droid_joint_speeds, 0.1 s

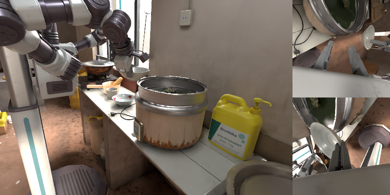R joints 54 134 -33 128 -48 51 -4, 280 -402 369, 44 41 -80, -57 -55 -61, 3. L joints 109 15 -63 115 -68 12 -6, 390 -142 397, 7 -70 -71, -53 -63 57, 46. Torso joints 613. Camera -51 -979 516, 55 76 -34, 82 -57 4

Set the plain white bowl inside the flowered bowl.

[-0.33, -0.33, 0.71, 0.37, 0.25, -0.11, 0.59, 1.00, 0.09, -0.19, 0.05, -0.19, -0.11, 0.19, 0.69, 0.64, 0.000]
